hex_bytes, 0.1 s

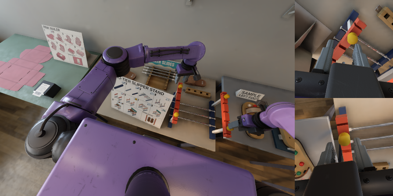R 465 529 97, 0 100 0, -97 0 23, 40. L 207 502 378, -1 100 -1, 99 1 14, 40. Base. Head 17 63. Camera 753, 0 89 45, 100 0 0

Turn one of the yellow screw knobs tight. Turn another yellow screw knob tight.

8018087FA7FF8026C393E7F782E8487FE7FC67B939800800800800800
